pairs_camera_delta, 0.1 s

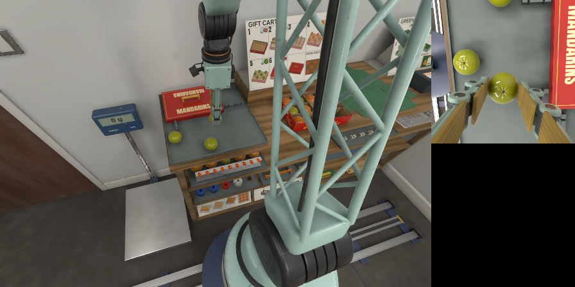R -1 -121 753, -1 61 79, -10 -79 60, 51. Camera 640, 0 -61 -79

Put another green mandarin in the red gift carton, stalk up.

position x=+52 y=-15 z=+5 rotation rx=+0.0 ry=+0.6 rz=-0.4 grip=-4
